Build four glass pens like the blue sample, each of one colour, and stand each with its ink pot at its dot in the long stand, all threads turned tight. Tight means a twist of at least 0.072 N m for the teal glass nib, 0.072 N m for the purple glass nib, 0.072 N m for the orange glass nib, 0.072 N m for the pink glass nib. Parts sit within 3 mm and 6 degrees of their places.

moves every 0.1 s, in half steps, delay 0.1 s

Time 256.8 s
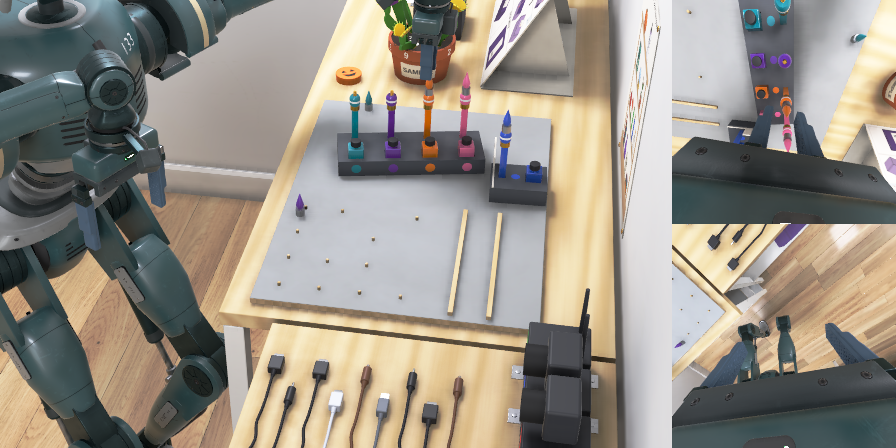C536 R431719552500600500440500420110e364675522 L542740699500600499521501598030e485710741

L445504453501462501500
L444518452501462501500
L445528450500460500500
L445532453500460500500
L445534453500460500500
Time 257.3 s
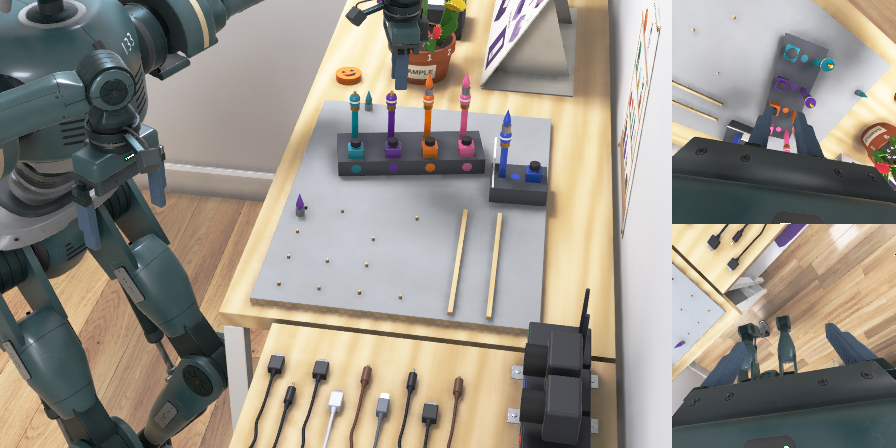C536 R431719551500600500440500420110e364675522 L526741685500600500481500598030e483708742

L447536455499462501500
L448536453499462501500
L445536453500460500500
L448534453500460500500
L447534455500460500500e517526483
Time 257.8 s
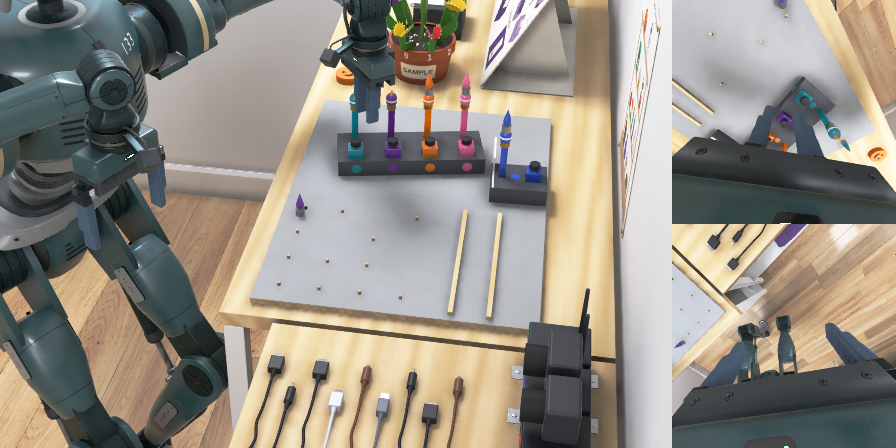C536 R431719552500600500440500420110e364675522 L513750673500600500451500587030e484711741

L447534455500462500500
L448534453500462500500
L448536453500460500500
L448536453500460500500
L447534455500460500500
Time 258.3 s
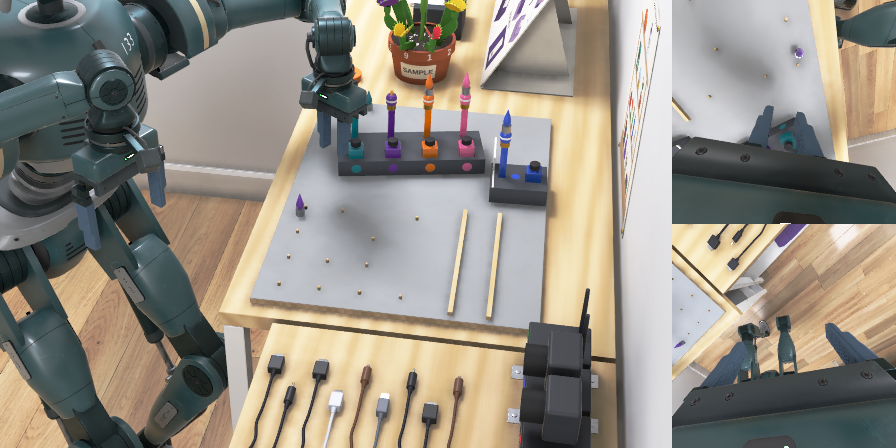C536 R431719552500600500440500420110e364675522 L499759661500600500423500564030e490721733

L448534456499462499500e519540457
L455534460499466499500e516526463
L464530468500472500500e513522469
L478522482499480501500e504518479
L490514493499490501500e498512493
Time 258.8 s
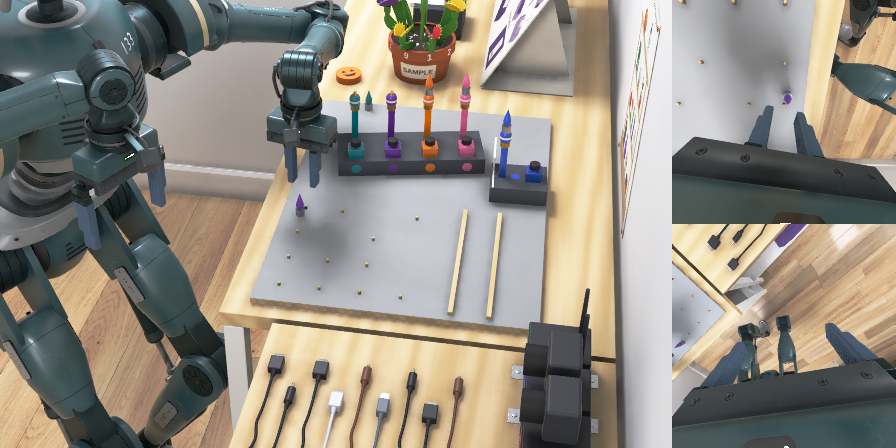C536 R431719551500600500440500420110e364675522 L486768650500600500407500536030e495731722

L499506499500496500500e499504499
hold
hold
hold
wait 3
L500508500
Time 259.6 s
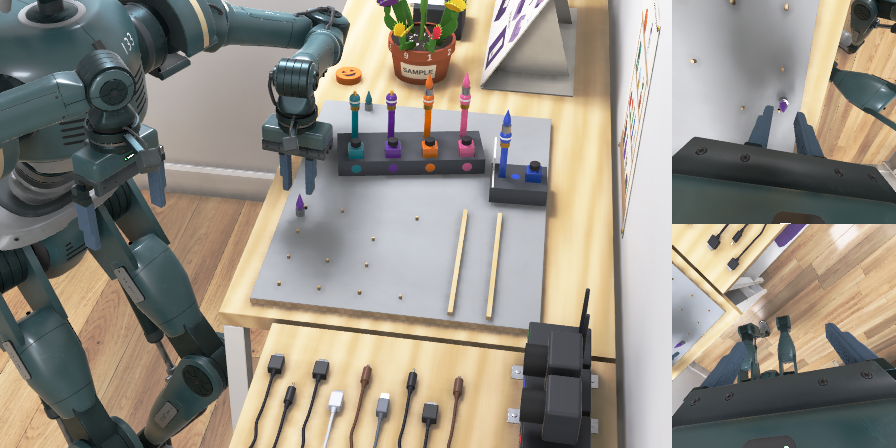C536 R431719551500600500440500420110e364675522 L485770649500600500405500531030e494733722

L500518500
L501530501
L500540500
L500542500
L500538500
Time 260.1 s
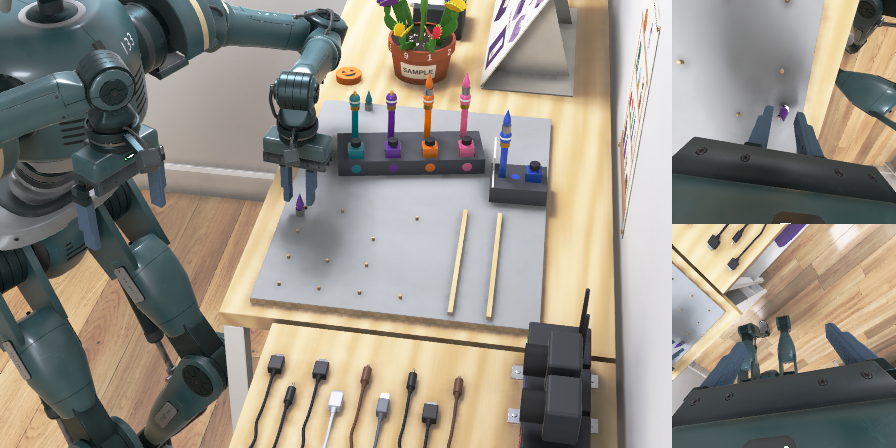C536 R431719552500600500440500420110e364675522 L485777649500600500405500531030e493734723

L500528500
L500516500
hold
L500502500
L500500500500500500482
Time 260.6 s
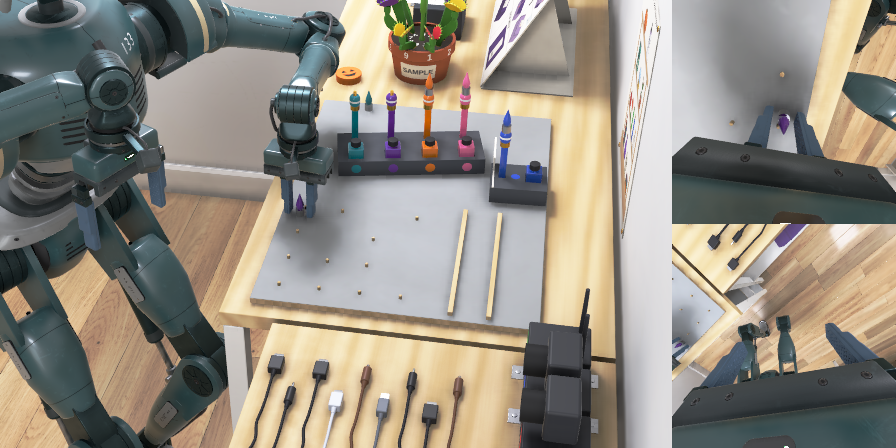C536 R431719551500600500440500420110e364675522 L485783649500600500405500531030e492736723

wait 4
L500500500500500500496
hold
hold
L501484501500498500500
L504468504500492500500
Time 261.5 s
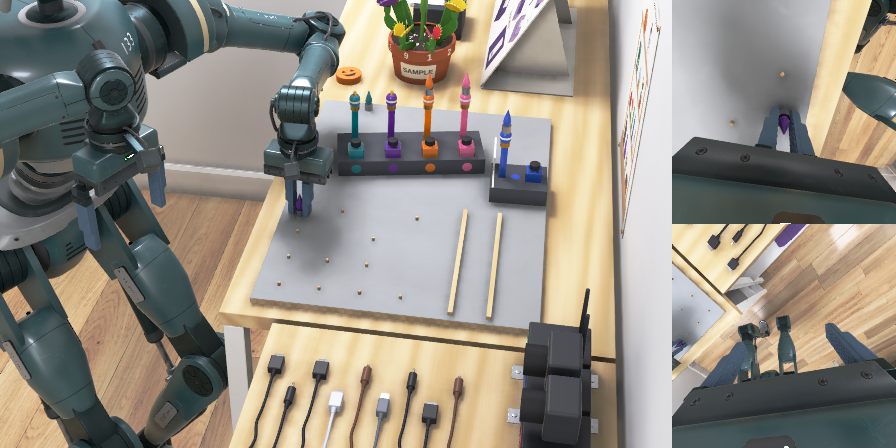C536 R431719552500600500440500420110e364675522 L485783649500600500405500531015e492736723

L513460515500480500500
L523458531500468500500
L529462539500464500500
L531466543500462500500
L534468543500462500500
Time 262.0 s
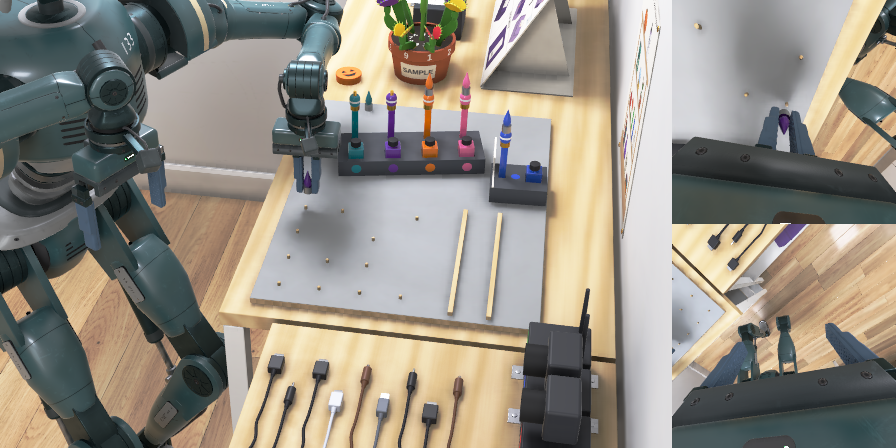C536 R431719552500600500440500420110e364675522 L490773654500600500401500511015e491728729

L535468544501462501500
L535468544501462501500
L534468546501462499500
L534468546501462499500
L535470544500462500500
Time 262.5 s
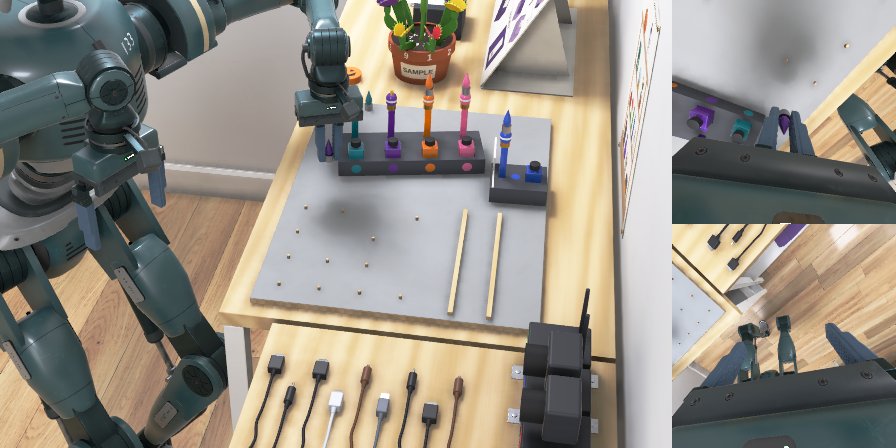C536 R431719551500600500440500420110e364675522 L499764667500600500403500475015e484713740

L535468544500462500500
L535468544501462499500
L535468544501462499500
L535470544500462500500
L534470546500462500500
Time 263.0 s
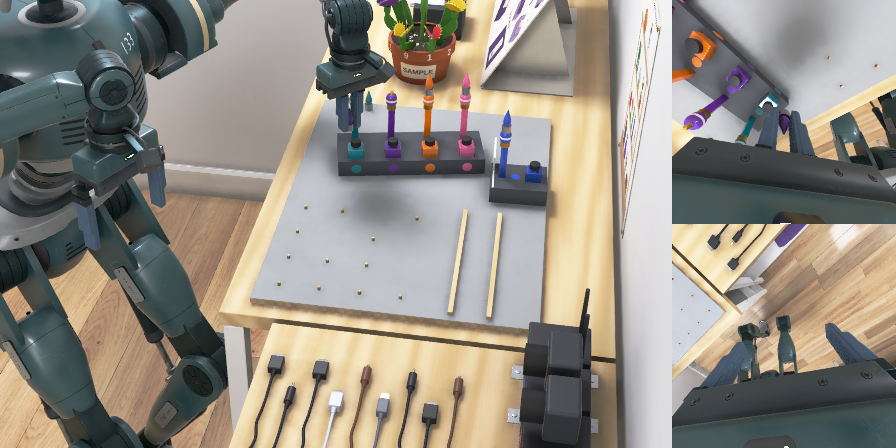C536 R431719551500600500440500420110e364675522 L508756679500600500418500443015e476699747

L534470546500462500500
L535468544501462499500
L535468544501462499500
L535472547500462500500
L534480546500464500500e492496503
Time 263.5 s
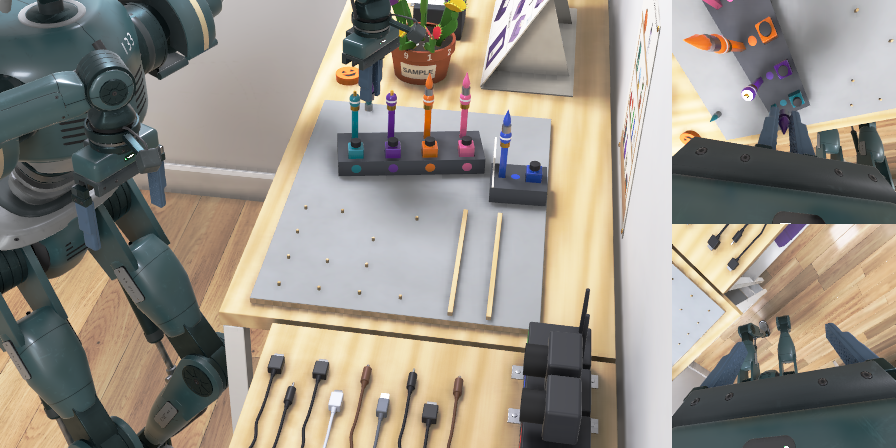C536 R431719551500600500440500420110e364675522 L517747691500600500444500417015e470691750

L529492539500468500500e494500503
L522506526501476499500e497496500
L512512517503484500500
L504512507500492500500
L501508501500496500500
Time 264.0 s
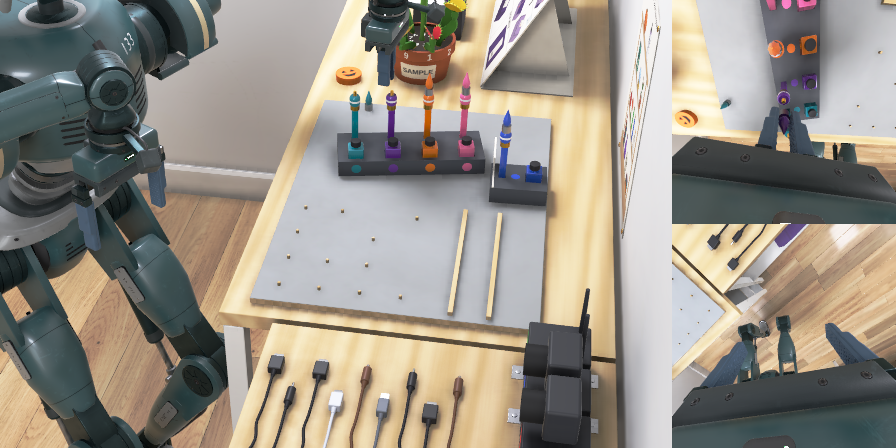C536 R431719551500600500440500420110e364675522 L524746700500600500468500405015e468690750

hold
hold
hold
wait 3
L506500497
L511500497
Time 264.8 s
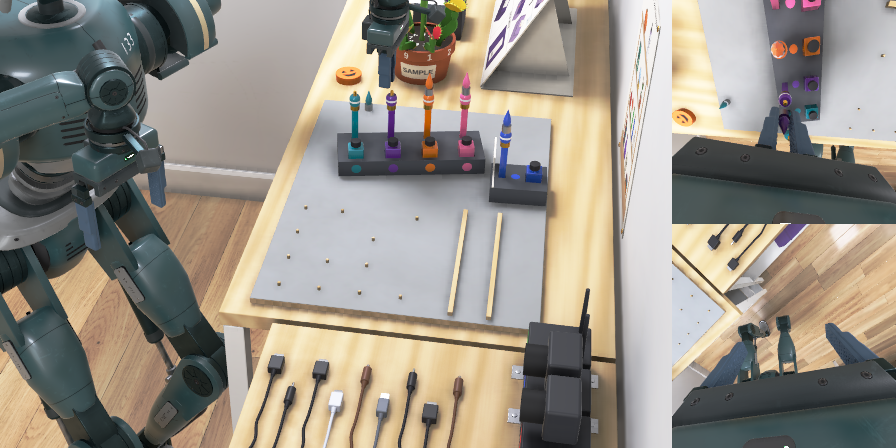C536 R431719551500600500440500420110e364675522 L524747700500600500469500405015e468690750

L511502497
L511502497
L507504498
L503506500
L500510500
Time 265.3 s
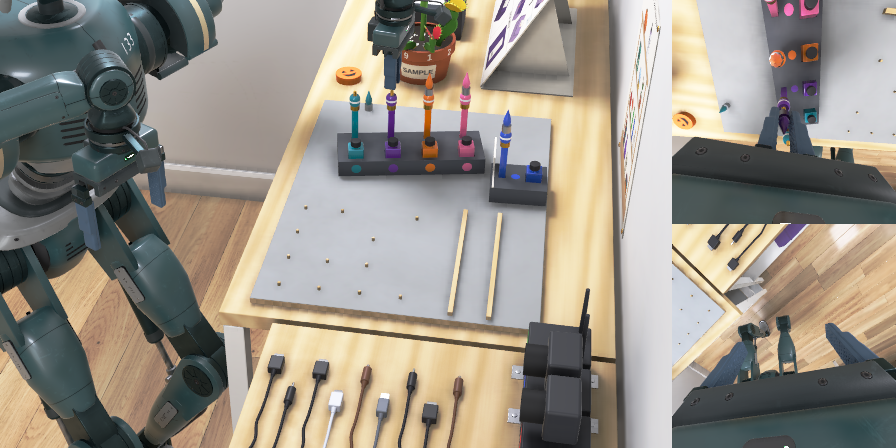C536 R431719551500600500440500420110e364675522 L527748700499600500469500405015e471692749

L499512499
L500512500
L500512500
L500508500
L500506500
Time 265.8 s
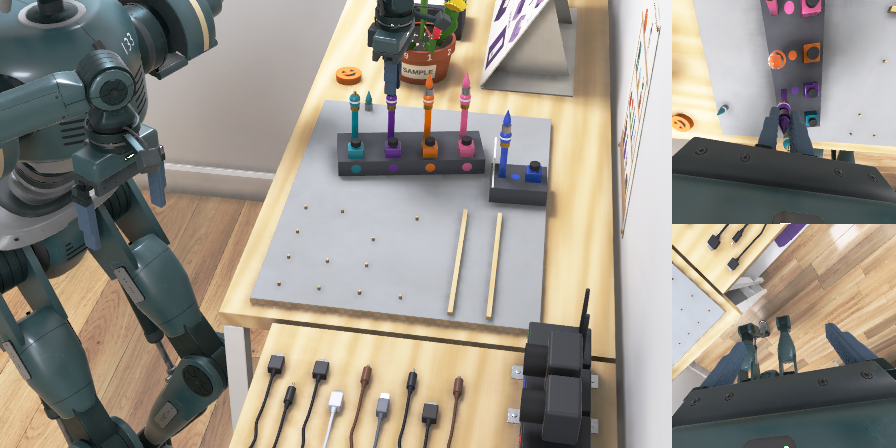C536 R431719552500600500440500420110e364675522 L527751700500600500469500405015e471692749

hold
hold
hold
L500504500499540501500
L500504500499582501500
L500504500499600501500
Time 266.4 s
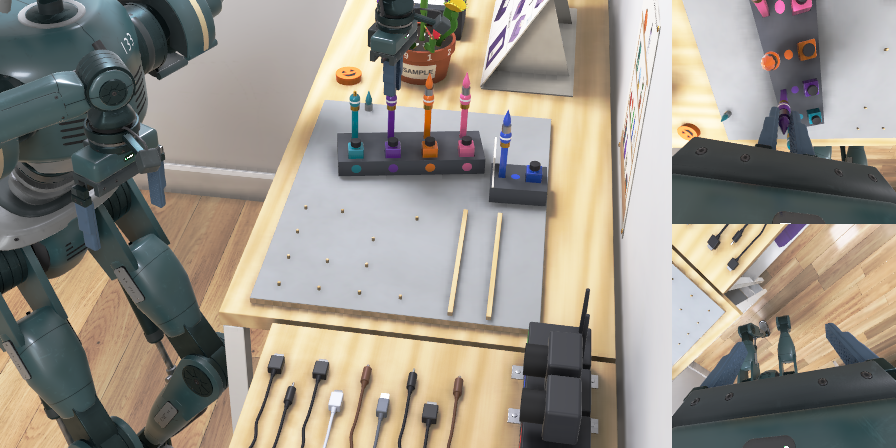C536 R431719551500600500440500420110e364675522 L527751700499600500451500413015e471692749

L499504499499602501500
L499504499499602501500
L500504500497602500500
L500502500497602500500
L500502500500602500500
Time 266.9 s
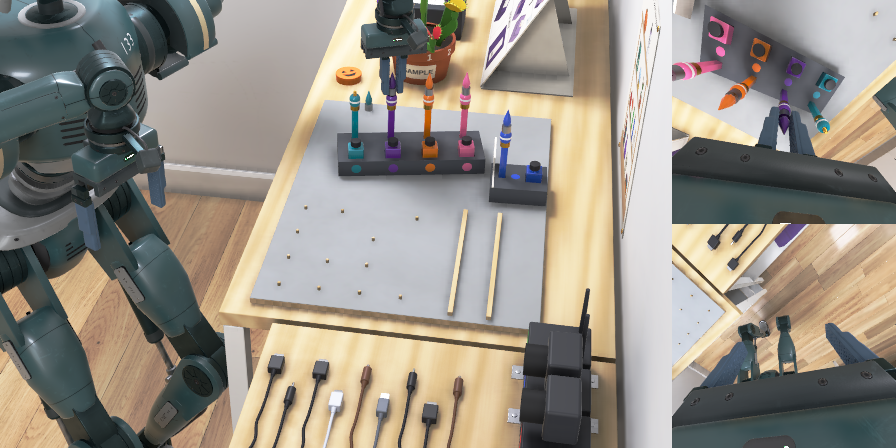C536 R431719551500600500440500420110e364675522 L527751700500600499401500488015e470692750

L500502500500600500500
L500502500499600501500
L500502500499600501500
L500502500500600500500e501510501
L500502500500600500500
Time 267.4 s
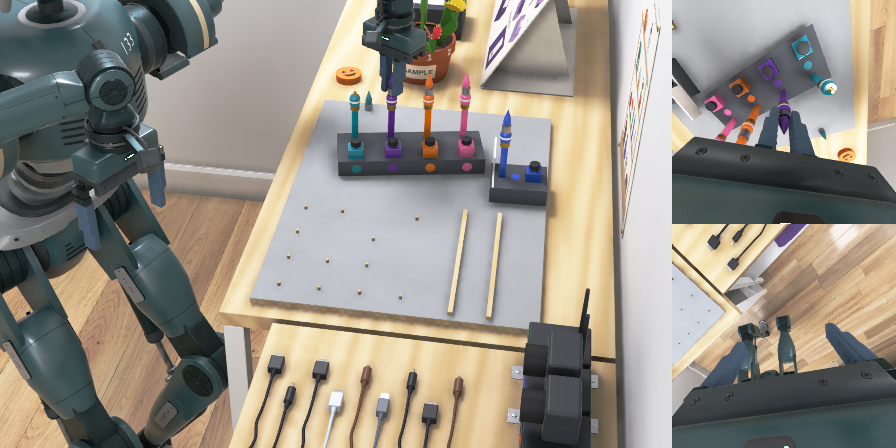C536 R431719551500600500440500420110e364675522 L526751700500600500438500579015e470694750

L500502500499600501500
L500502500499600501500
L500502500499602501500
L500502500500602500500
L500502500500594500510
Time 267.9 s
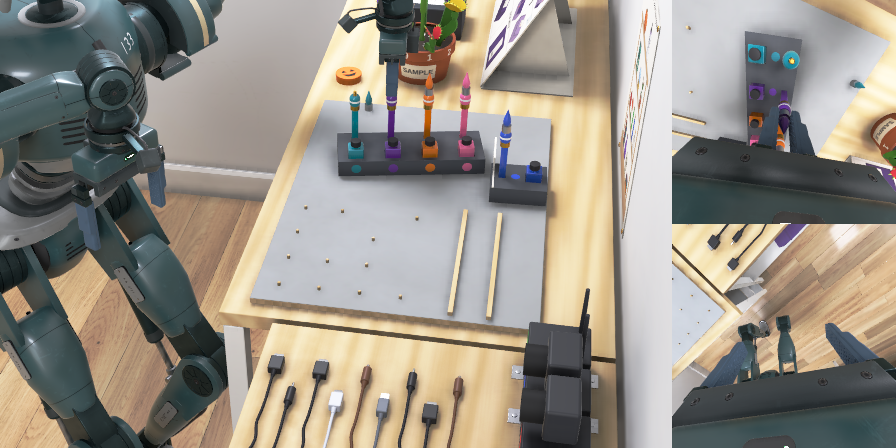C536 R431719551500600500440500420110e364675522 L526751700500600500517500599015e471694750

L500502500500560500507
hold
hold
L500500500500492500500
L500500500500454500500
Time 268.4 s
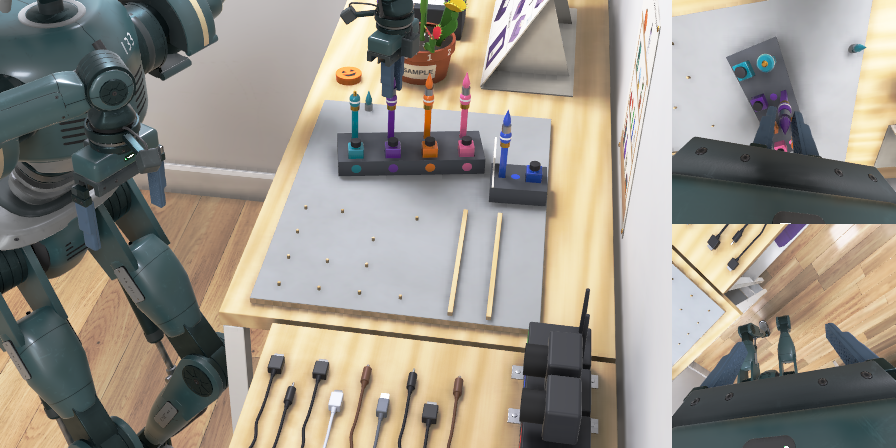C536 R431719551500600500440500420110e364675522 L526751700500600500550500587022e471694750

L500500500500412500500
L500498500500394500500
L500500500501390499500e500502500
L500500500501390499500
L500500500500390500500
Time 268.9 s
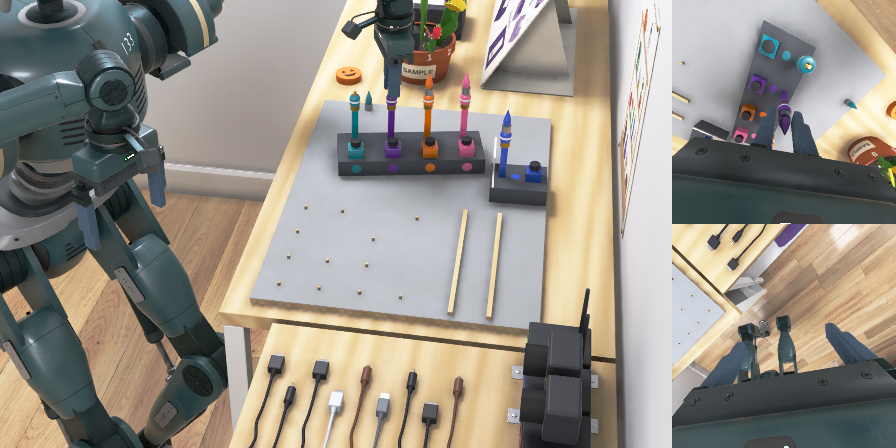C536 R431719551500600500440500420110e364675522 L526751699500600500469500595022e471694750

L500500500500390500500
L500500500501390499500
L500500500501388499500
L500500500500388500500
L500500500500388500500
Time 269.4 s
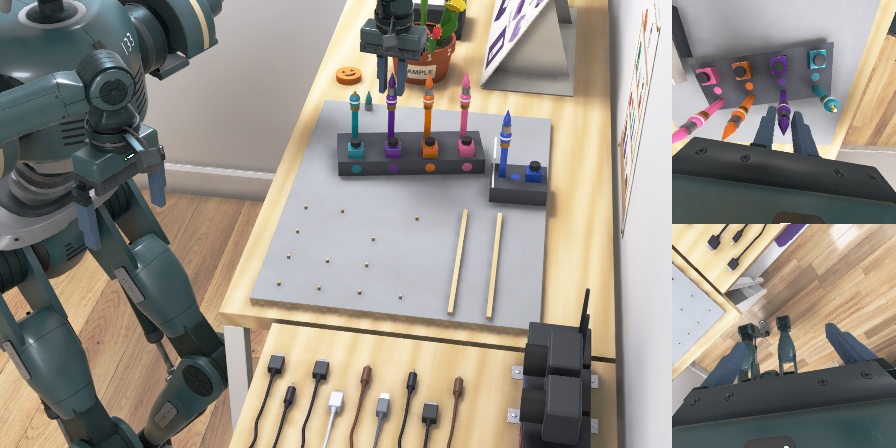C536 R431719551500600500440500420110e364675522 L526751700500600500403500523022e470693750

L500500500500388500500e500502500
L500500500501388499500
L500500500503392500500
L500500500501388501500
L501500499500388500500
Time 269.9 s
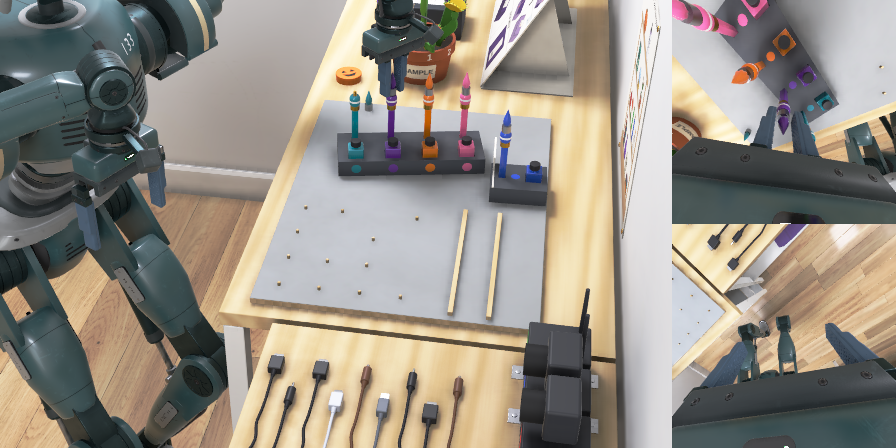C536 R431719551500600500440500420110e364675522 L526751700499600500430500428022e470692750

L500500500501390499500
L500500500501390499500
L500500500501388499500e500500500
L500500500501390499500
L500500500500390500500
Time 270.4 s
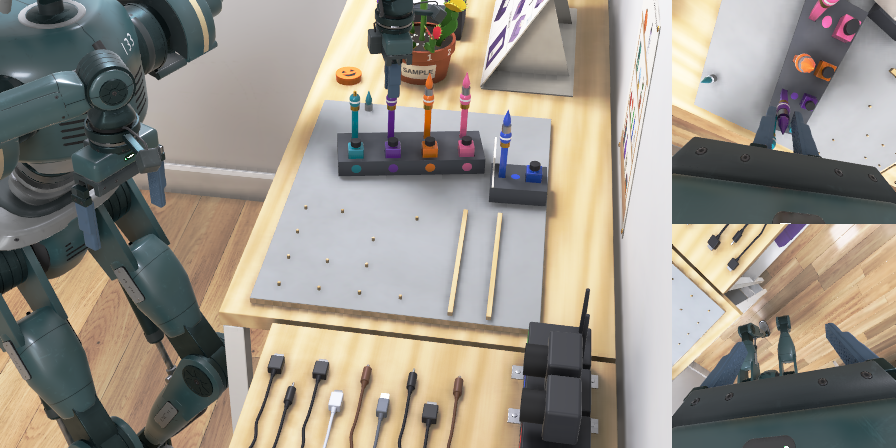C536 R431719552500600500440500420110e364675522 L527751699500600500535500406022e470691749

L500500500500390500500
L500500500501388499500
L500500500503388500500
L500500500501392501500
L500500500500390500500e500498500
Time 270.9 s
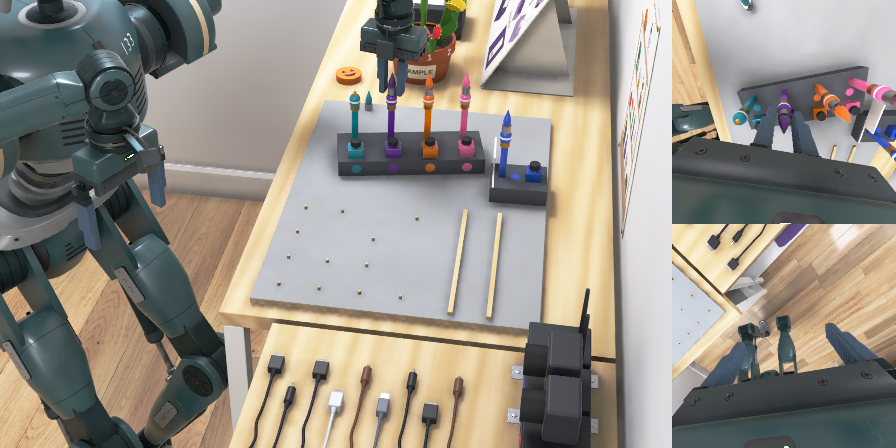C536 R431719551500600500440500420110e364675522 L526751700500600500596500472022e470689749

L500500500501390499500
L500500500501396499500
L500500500500436500500
L500500500500478500500
hold
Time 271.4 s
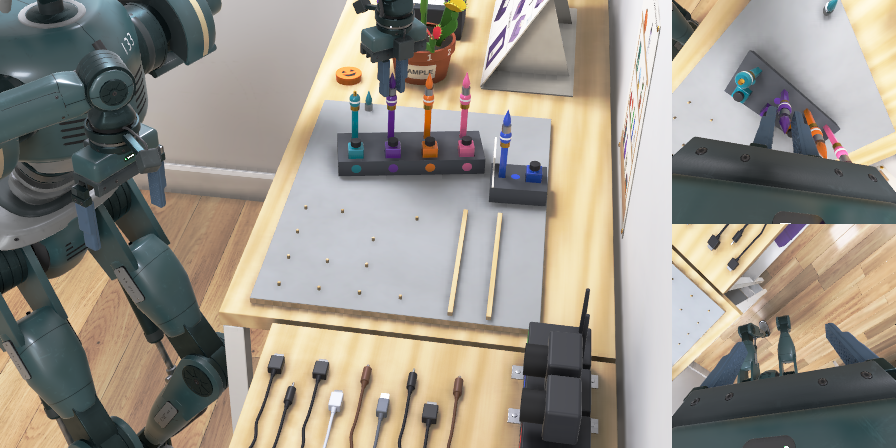C536 R431719551500600500440500420110e364675522 L526751699500600500587500549022e470688749

L500500500500500500500
hold
hold
hold
L500500503500500500490
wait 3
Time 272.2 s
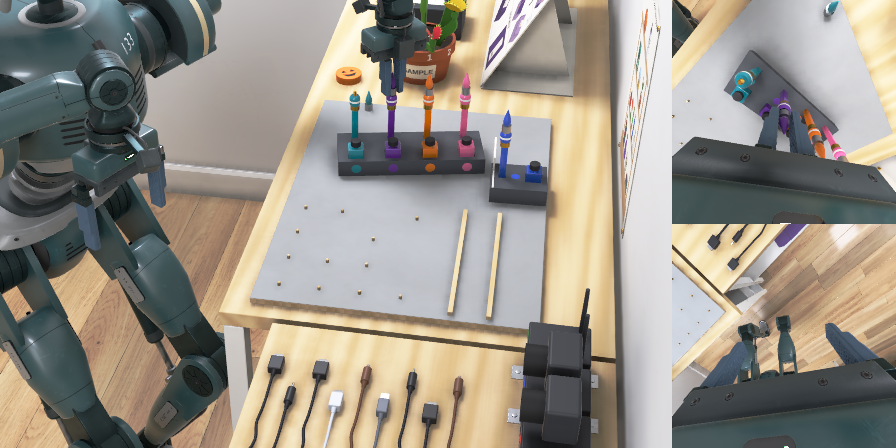C536 R431719551500600500440500420110e364675522 L527751700500600500587500550015e470688749

L500500500500508500500
L500500500500546500496
L500500500499586501500
L500500500499608501500
L500500500500610500500
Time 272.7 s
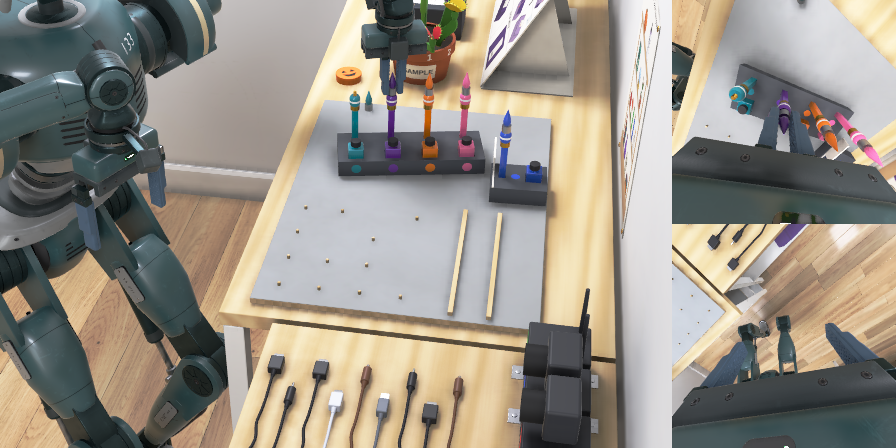C536 R431719552500600500440500420110e364675522 L527751700499600500600501499015e470688749

L500500500500610500500
L500500500499612501500e500510503
L500500500499612501500
L500500500499610501500
L500500500500610500500
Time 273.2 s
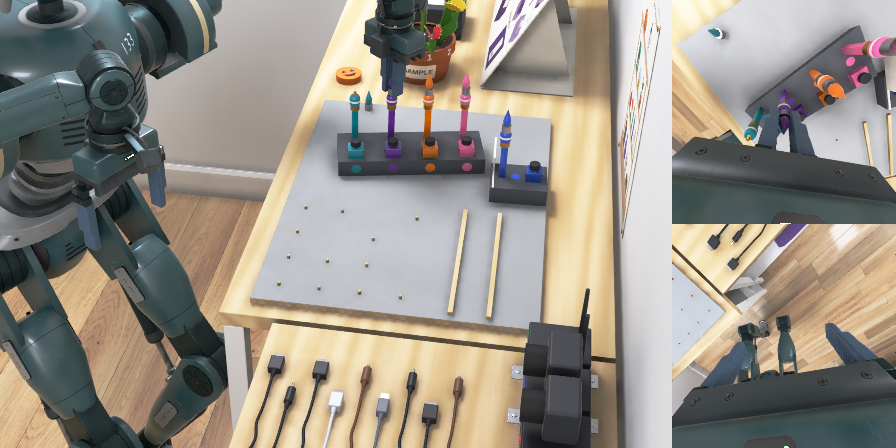C536 R431719552500600500440500420110e364675522 L527751700500600500559500419015e470690749

L500500500500610500500
L500500500499610501500
L499500501499610501500
L499500501499610501500e499512504
L500500500499612501500
